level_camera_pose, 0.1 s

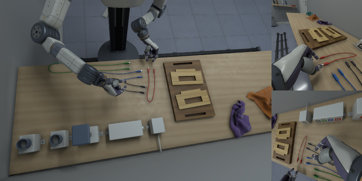R 33 750 264, 70 49 52, 11 64 -76, 7, tips 15 31 125, 16 63 125, 6 44 74, -10 40 66, -22 39 59. L 203 848 477, -4 73 -68, -100 0 6, 11, tips 15 -28 124, 15 -66 125, 6 -43 75, -10 -40 66, -21 -39 60. Base. Camera 907, 12 95 29, 99 -13 0
R508687316570549552511564424007t500500500i500500500m500500500r500500500l500500500 L551712369496573432400500506011t500500500i500500500m500500500r500500500l500500500 B500500500

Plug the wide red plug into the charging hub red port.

R508690316570549552511564424007i500501500 L551714370496573432400500506012r500500499
